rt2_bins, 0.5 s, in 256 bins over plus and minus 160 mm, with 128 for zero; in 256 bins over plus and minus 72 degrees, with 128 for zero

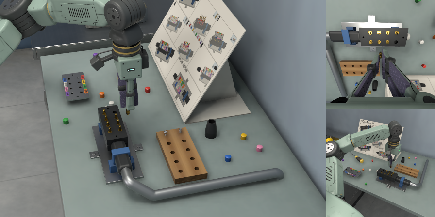R 700 -38 125, 1 0 -100, -2 100 0, 4. Camera 521 -1103 905, 19 78 -60, 97 -24 0

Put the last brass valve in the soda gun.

0 110 158 115 128 128 128 255
